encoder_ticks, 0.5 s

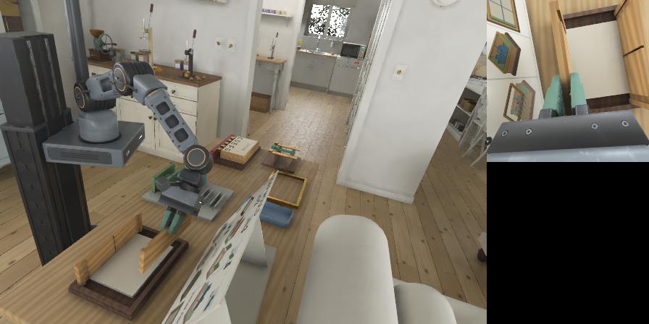R joints 42 60 63 130 -56 96, 441 -510 120, -29 -59 -75, -93 37 7, 12. Torso joints 522. Base. Camera 560 -1070 615, 7 89 -46, 99 -2 11
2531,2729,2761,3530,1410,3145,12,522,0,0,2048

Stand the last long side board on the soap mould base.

2579,2804,2658,3525,1421,3087,0,522,0,0,2048
